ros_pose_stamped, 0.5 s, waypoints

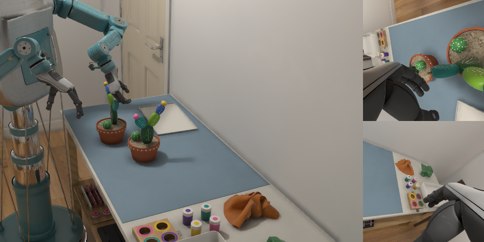R 464 -326 360, 0 0 -100, 100 0 0, 96, tips 15 -12 123, 21 106 124, 4 106 125. L 435 160 218, 38 62 -69, -43 78 46, 39, tips 15 -20 124, 23 -74 125, 6 -74 125. Base. Camera 1263 -1413 976, -31 84 -44, 93 36 3
right_pose: {position: {x: 0.4639, y: -0.3263, z: 0.3602}, orientation: {x: -0.707, y: -0.707, z: 0.000, w: 0.000}}
right_gripper: {position: 0.0960}
right_thumb: {thumb_x: 0.0150, thumb_y: -0.0120, thumb_z: 0.1231}
right_index: {index_x: 0.0212, index_y: 0.1056, index_z: 0.1243}
right_middle: {middle_x: 0.0040, middle_y: 0.1063, middle_z: 0.1253}
left_pose: {position: {x: 0.4347, y: 0.1602, z: 0.2180}, orientation: {x: -0.149, y: 0.906, z: 0.297, w: 0.261}}
left_gripper: {position: 0.0390}
left_thumb: {thumb_x: 0.0154, thumb_y: -0.0204, thumb_z: 0.1243}
left_index: {index_x: 0.0235, index_y: -0.0744, index_z: 0.1252}
left_middle: {middle_x: 0.0063, middle_y: -0.0742, middle_z: 0.1252}
base: {forward: 0.0000, left: 0.0000, turn_left: 0.000}

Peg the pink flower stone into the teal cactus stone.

right_pose: {position: {x: 0.4638, y: -0.3264, z: 0.3602}, orientation: {x: -0.707, y: -0.707, z: 0.000, w: 0.000}}
left_pose: {position: {x: 0.4682, y: 0.3017, z: 0.1583}, orientation: {x: -0.252, y: 0.957, z: 0.123, w: 0.074}}
left_gripper: {position: 0.0406}
left_thumb: {thumb_x: 0.0155, thumb_y: -0.0194, thumb_z: 0.1244}
left_index: {index_x: 0.0235, index_y: -0.0738, index_z: 0.1252}
left_middle: {middle_x: 0.0063, middle_y: -0.0733, middle_z: 0.1248}
base: {forward: 0.0002, left: -0.0001, turn_left: 0.000}
